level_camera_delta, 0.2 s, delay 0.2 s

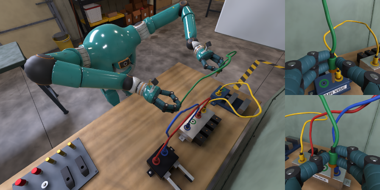R 115 427 318, 88 18 -44, -43 -10 -90, 8, tips 0 -12 144, 12 12 146, -12 13 146. L 365 425 539, 35 13 -93, -93 12 -34, 7, tips 0 12 145, 12 -12 146, -12 -12 147. Base. Camera 586, -5 75 66, 100 6 0

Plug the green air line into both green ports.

R578532497495530489492t500528483i500478489m500476488 L541531467491468501493t500470482i500522489m500526487 B500500500
